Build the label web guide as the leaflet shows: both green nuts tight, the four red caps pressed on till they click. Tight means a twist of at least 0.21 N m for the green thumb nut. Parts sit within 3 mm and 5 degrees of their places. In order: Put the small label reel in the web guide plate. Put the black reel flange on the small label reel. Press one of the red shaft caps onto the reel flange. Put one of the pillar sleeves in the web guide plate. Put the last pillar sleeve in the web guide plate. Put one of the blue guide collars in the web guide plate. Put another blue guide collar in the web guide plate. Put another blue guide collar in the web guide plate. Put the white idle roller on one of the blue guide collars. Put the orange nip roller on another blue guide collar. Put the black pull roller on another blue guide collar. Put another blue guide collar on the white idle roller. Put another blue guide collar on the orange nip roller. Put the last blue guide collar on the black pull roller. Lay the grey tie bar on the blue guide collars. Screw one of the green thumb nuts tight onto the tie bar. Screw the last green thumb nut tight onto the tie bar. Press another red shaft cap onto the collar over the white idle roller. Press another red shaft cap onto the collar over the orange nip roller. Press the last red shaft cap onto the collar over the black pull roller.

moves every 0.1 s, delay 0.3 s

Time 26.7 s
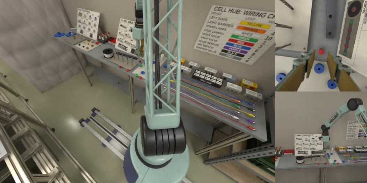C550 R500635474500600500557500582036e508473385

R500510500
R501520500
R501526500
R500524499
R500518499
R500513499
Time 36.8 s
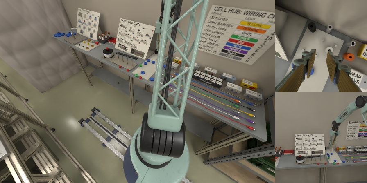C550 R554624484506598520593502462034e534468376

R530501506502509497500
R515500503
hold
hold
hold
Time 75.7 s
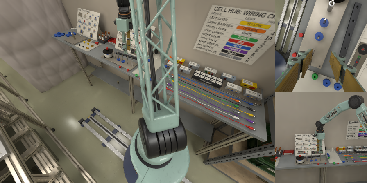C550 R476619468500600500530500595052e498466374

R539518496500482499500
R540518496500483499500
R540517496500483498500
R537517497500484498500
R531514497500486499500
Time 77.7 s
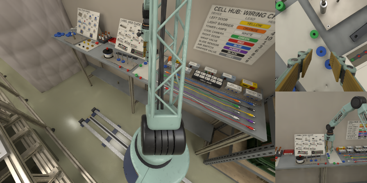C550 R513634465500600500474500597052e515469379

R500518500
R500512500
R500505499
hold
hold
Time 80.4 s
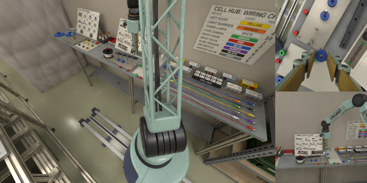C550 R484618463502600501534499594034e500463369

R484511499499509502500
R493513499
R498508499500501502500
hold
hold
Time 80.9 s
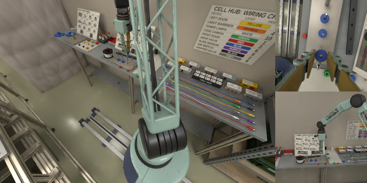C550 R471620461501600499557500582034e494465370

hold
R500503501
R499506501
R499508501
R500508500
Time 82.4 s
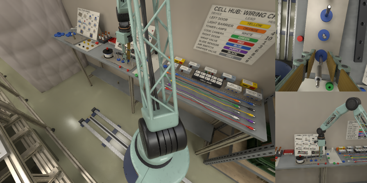C550 R471640462500600500557500582034e492472381

R500504500
hold
hold
R500501500500500500512
hold
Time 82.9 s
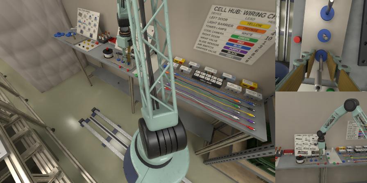C550 R471645461500600500557500582034e491474383

hold
hold
R500493500
R500482500
R500471500
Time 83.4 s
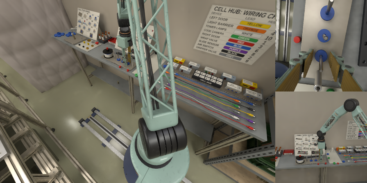C550 R471645461500600500557500582046e491475383

R500464500
R502461500
R506460502
R517465505
R531473509
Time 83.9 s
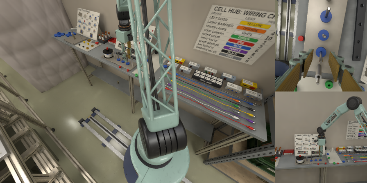C550 R471633461500600501557500582046e493470377

R543486512
R550498515
R553506515
R555508515
R555508515
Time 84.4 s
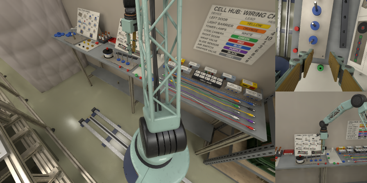C550 R485619465499600500557500582046e500464371

R555508515
R555509515
R555508515
R555508516
R555508515
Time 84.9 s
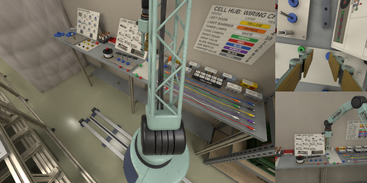C550 R516623474498600499557501582046e517469379

R555508515
R555509515
R549507513
R539506511
R525504507
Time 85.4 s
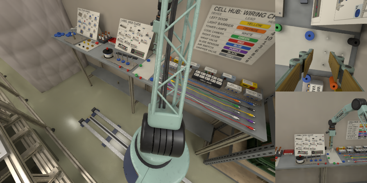C550 R544627482498600499557502582046e532476387

R511503503
R502501501
hold
hold
R500511500500500499497
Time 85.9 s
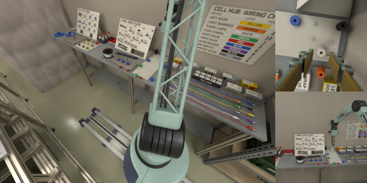C550 R556628486499600500557501582046e538479390

R500522500
R500530501
R500527500
R500521500
R500514500
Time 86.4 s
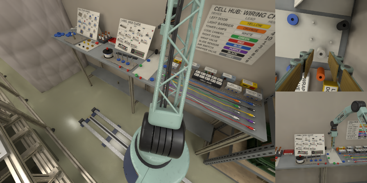C550 R556635486500600499557500582044e537480391

hold
R500502500
hold
hold
R500500500501500500473
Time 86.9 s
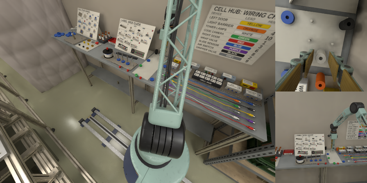C550 R556642486500600500557500582043e538484396

hold
hold
hold
hold
hold
R500498500
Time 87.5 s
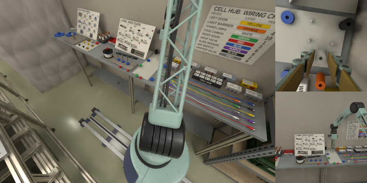C550 R556642486500600501557499582027e538484395

R499489500
R499478500
R497469499
R493466499499500500500
R483466499
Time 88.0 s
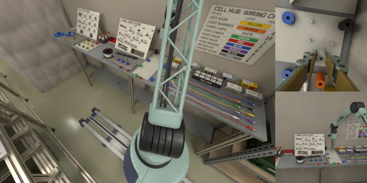C550 R556638486500600501557499582026e538482393

R472469499
R460479498
R452487497
R447493496
R445494496
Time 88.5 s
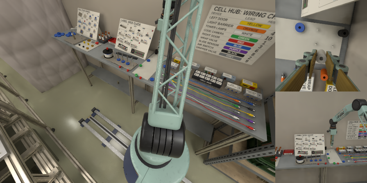C550 R545622485501600501557499582026e530474386

R444494497
R445494497
R445495496
R445496496
R445495497
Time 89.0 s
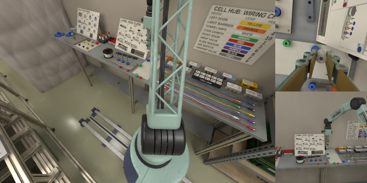C550 R519619483502600501557498582026e518472383

R445495497
R445495497
R445495497
R445495496
R445495496
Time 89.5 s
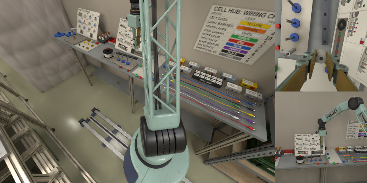C550 R487616481502600500557499582026e501471380

R445495497
R446495497
R453497497
R463500498
R478507499
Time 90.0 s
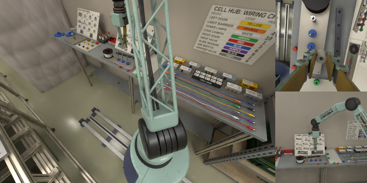C550 R458613479502600500557499582026e487472379

R489513500
R497511500
R499504500
hold
hold
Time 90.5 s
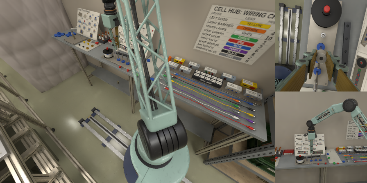C550 R447617478501600500557500582026e481475381

R501503500
R501506499
R500509500
R500509500
R500515500
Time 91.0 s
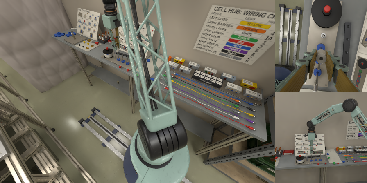C550 R447618478500600500557500582026e482475381

R500521500
R500526500
R500527500
R500528500
R500525500
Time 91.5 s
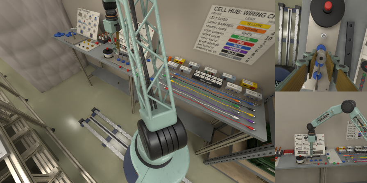C550 R447625478501600500557500582026e481477383

R501518500
R500511500
R500505500
hold
hold
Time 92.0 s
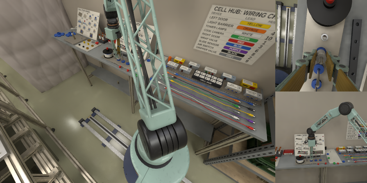C550 R447638478500600500557500582026e479483389

R500501500500500500513
hold
hold
hold
hold
hold
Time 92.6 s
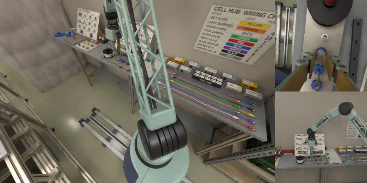C550 R447639478500600500557499582033e479483389

R500493500
R500481500
R502469500
R506463500
R516464500
R530470499
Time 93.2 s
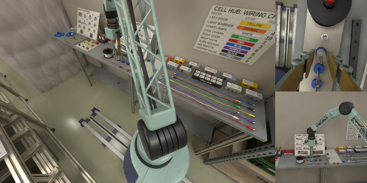C550 R447633478500600501557499582040e480480386

R543481499
R552494499
R556502500
R557505499
R558505498
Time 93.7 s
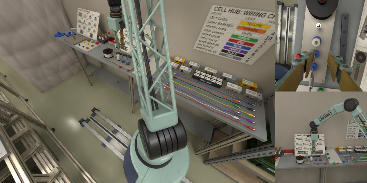C550 R461619478500600501557499582040e491472380

R558505499
R558505499
R557504499
R557505499
R558505499
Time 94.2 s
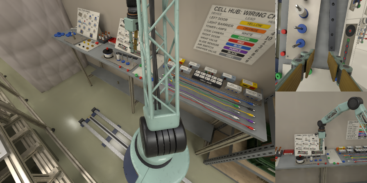C550 R492621477499600500557500582040e506470380

R558505499
R557504499
R557505500
R558505500
R558505499
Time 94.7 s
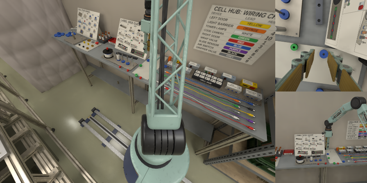C550 R522624477499600500557501582040e521470381

R557505499
R557506499
R558506499
R552504499
R541503500
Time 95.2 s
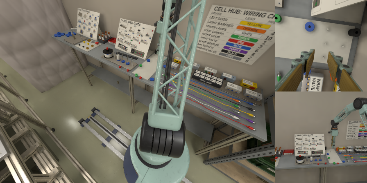C550 R549626477499600500557501582040e534472382

R525503500
R511502500
hold
hold
hold
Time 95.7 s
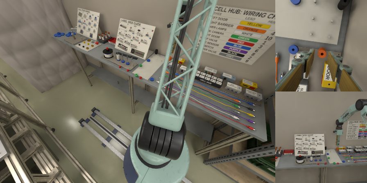C550 R573628476499600500557501582040e546476384

hold
R500511501
R500522501
R500529500
R499527499
